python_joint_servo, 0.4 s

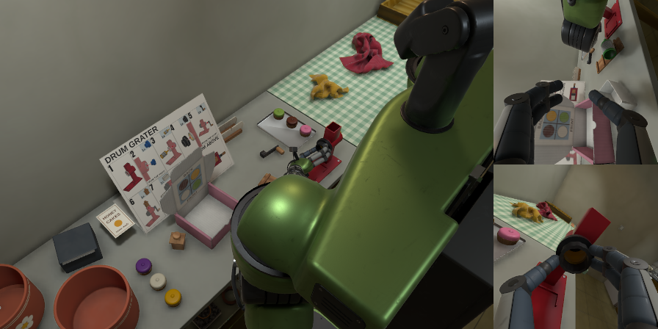R joints 2 -10 83 -72 -53 151, 420 -453 121, -1 -100 1, -76 1 64, 42, tips 0 -32 145, 12 28 146, -12 28 146. L joints -45 -30 117 12 -47 1, 344 -68 169, 69 -70 -18, -29 -4 -96, 38, tips 0 28 146, 12 -27 146, -12 -27 147. Torso joints 716. Base. Camera -70 456 1232, 44 -46 -77, -72 -69 1
right.servo_j([0.029, -0.179, 1.451, -1.262, -0.917, 2.628])
right.gripper.move(0.042)
right.move_thumb(0.000, -0.032, 0.145)
right.move_index(0.012, 0.028, 0.146)
right.move_middle(-0.012, 0.028, 0.146)
left.servo_j([-0.784, -0.527, 2.041, 0.217, -0.823, 0.020])
left.gripper.move(0.038)
left.move_thumb(0.000, 0.028, 0.146)
left.move_index(0.012, -0.027, 0.146)
left.move_middle(-0.012, -0.027, 0.147)
torso.move(0.716)
base.move(0.000, 0.000, 0.000)

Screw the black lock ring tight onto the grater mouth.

right.servo_j([0.021, -0.107, 1.460, -0.925, -1.277, 1.909])
right.gripper.move(0.046)
right.move_thumb(0.000, -0.032, 0.144)
right.move_index(0.012, 0.030, 0.146)
right.move_middle(-0.012, 0.030, 0.146)
left.move_thumb(0.000, 0.028, 0.145)
left.move_middle(-0.012, -0.027, 0.146)
